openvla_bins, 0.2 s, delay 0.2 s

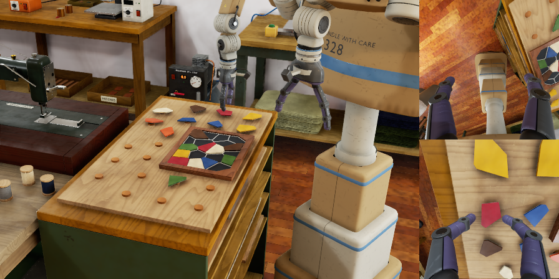R 64 -133 2016, -2 89 45, -34 42 -84, 49, tips 0 -33 146, 0 33 147. L 231 -60 1337, -1 89 45, -71 -33 63, 126, tips 0 75 146, 0 -74 147. Base. Camera 853, 1 -89 -45

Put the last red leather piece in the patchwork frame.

128 130 128 128 126 127 101 128 128 128 128 128 128 128 128 128 128 128 128 255 128 128 128 128 128 128 128 128 128
